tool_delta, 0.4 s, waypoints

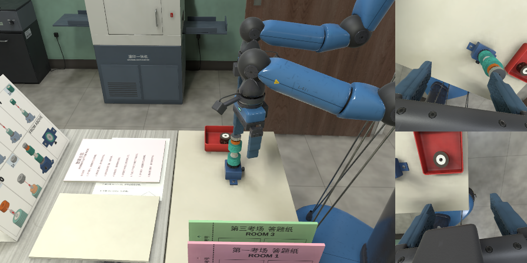R 163 575 981, 0 100 0, -12 0 99, 94. L 130 559 707, 0 100 0, -26 0 97, 94. Base. Camera 746, 0 60 80, 100 0 0

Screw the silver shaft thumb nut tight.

R500500500500500500500 L502427494501500500500 B500500500
